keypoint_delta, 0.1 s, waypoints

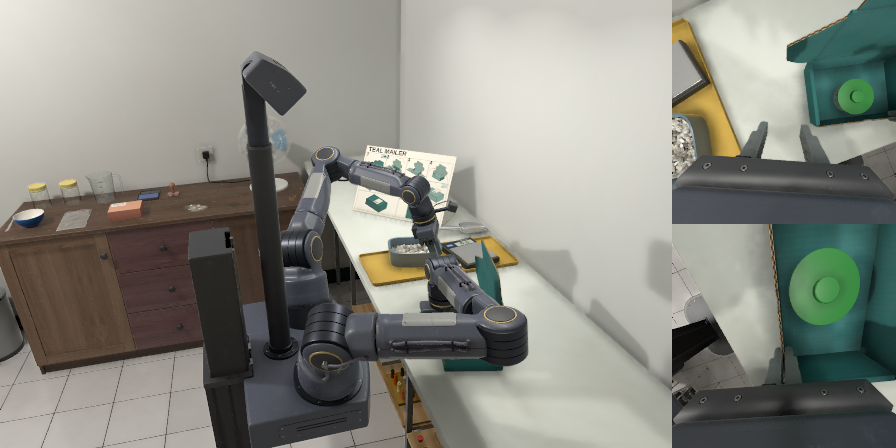R 245 873 1094, 5 100 0, 100 -5 -4, 2. L 273 755 1352, 31 95 -2, -25 6 -97, 46. Base. Camera 935, -2 43 90, 100 4 0

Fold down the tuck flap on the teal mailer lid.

R519500495506500499497500502 L499499501501501499502501499 B500500500
